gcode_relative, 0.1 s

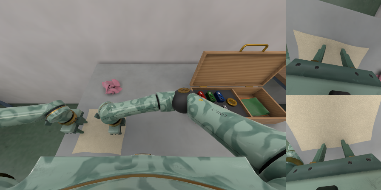R 289 132 33, 0 -1 -100, 100 2 0, 49. L 293 348 34, 0 0 -100, 100 -1 0, 48. Base. Head 0 54. Camera 123 0 592, 58 0 -81, 0 -100 0

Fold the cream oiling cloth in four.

T1 G91 G1 X0.1 Y-0.1 Z-5.9
T2 G91 G1 X-0.9 Y0.0 Z-5.9
